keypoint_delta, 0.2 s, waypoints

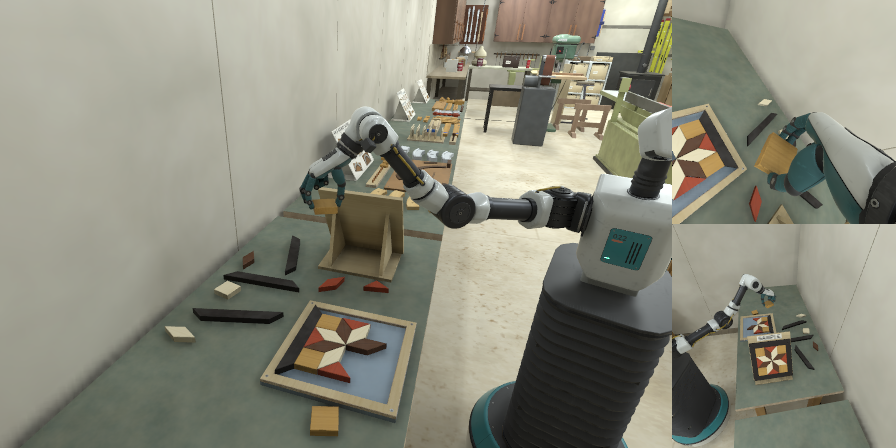R -24 391 943, -1 100 1, -99 -1 -16, 53, tips 15 13 124, 24 80 125, 6 81 125, -10 42 56, -22 42 51. Base. Camera 745, 1 43 90, 100 -1 0

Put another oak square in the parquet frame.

R498501506486500496515500501t502515498i499491499m500493499r500501500l500500500 B508517530
